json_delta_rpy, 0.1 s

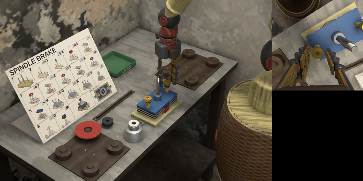R 423 -173 112, 0 0 -100, 78 62 0, 40. Base. Camera 223 1225 1072, 19 -79 -58, -97 -22 -1

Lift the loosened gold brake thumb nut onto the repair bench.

{"arm": {"rotation": {"roll": 0.0, "pitch": 0.1, "yaw": -12.4}, "grip": 0.33}}
